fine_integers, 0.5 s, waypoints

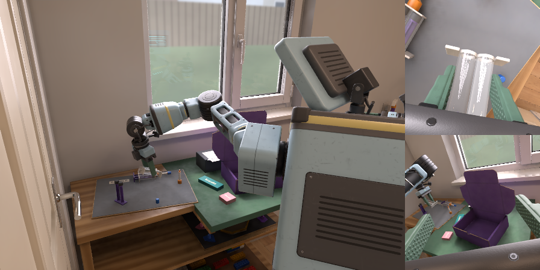R 395 -65 1179, 28 96 -7, 96 -28 -4, 110. L 203 707 917, 14 -18 -97, -56 -83 7, 45. Base. Camera -729 179 1484, 89 28 -36, 31 -95 1
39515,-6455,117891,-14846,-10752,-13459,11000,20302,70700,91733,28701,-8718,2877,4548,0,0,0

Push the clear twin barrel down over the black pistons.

39502,-6458,117905,-14843,-10754,-13459,11000,16155,74256,93604,30154,-7053,-5478,3576,-21,6,0
